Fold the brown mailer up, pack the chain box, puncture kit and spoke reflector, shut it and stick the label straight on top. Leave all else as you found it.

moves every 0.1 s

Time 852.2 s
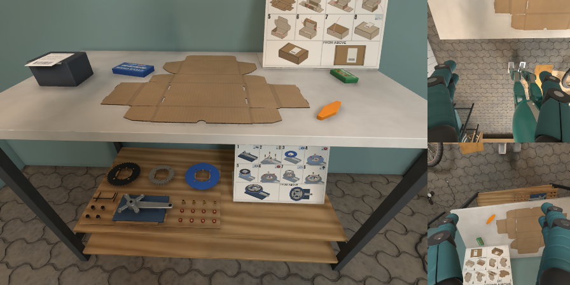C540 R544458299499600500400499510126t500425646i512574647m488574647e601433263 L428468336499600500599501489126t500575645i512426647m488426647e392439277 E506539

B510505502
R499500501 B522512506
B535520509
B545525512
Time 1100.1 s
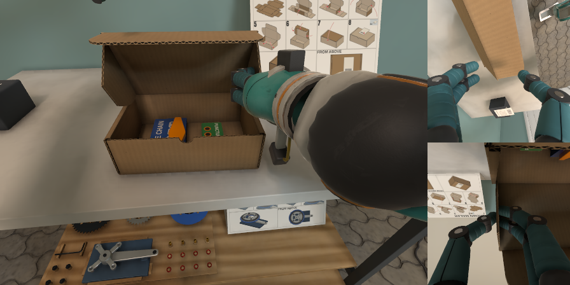C540 R514533328487524596401504486000t500491645i512505645m488505647e594529255 L475501323496599511470509405062t500540645i512461647m488461647e415454277 E492539

L517507504500483491500
L517507504500483491500
L516508504500483492500
L517512504500484492500
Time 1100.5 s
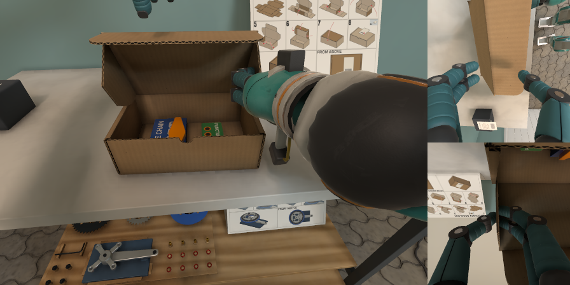C540 R514533328487524596401504486000t500491645i512505645m488505647e594529256 L482504325506599510497510401062t500540645i512461647m488461647e417458278 E492539

L517516504500487493500
L513519503500492496500
L508517502
L504511501
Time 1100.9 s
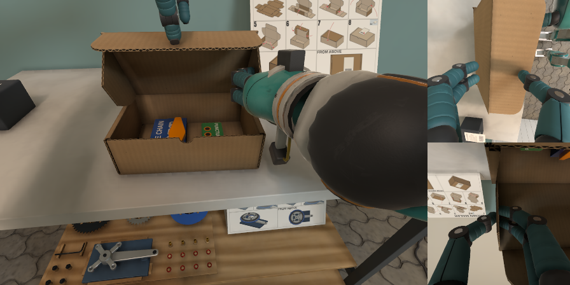C540 R514533328487524596401504486000t500491645i512505645m488505647e594529256 L487510326510599511507510401062t500540645i512461647m488461647e419463279 E492539

hold
hold
hold
R500500499t500512494i500491496m500489495
R499500498500501500500t500499500i500499500m500499500
